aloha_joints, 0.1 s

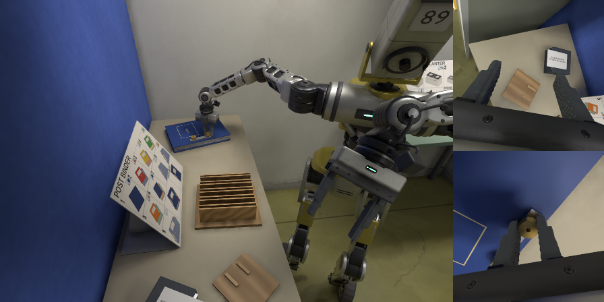R joints 87 140 -117 73 102 -64 -73, -97 -677 862, 0 0 -100, -5 100 0, 22. L joints 130 5 -114 85 98 -51 -93, 532 -84 1180, 60 -28 -75, -4 -95 32, 70. Torso joints 440. Base. Camera 863 -138 1540, -74 -34 -59, -40 92 -2
[2.276, 0.088, -1.986, 1.490, 1.705, -0.887, -1.628, 0.63, 1.522, 2.445, -2.039, 1.276, 1.772, -1.108, -1.273, 0.20, 0.440, 0.000, 0.000, 0.000]

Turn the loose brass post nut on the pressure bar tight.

[2.276, 0.086, -1.986, 1.488, 1.707, -0.888, -1.630, 0.63, 1.500, 2.434, -2.054, 1.275, 1.801, -1.085, -0.805, 0.00, 0.440, 0.000, 0.000, 0.000]
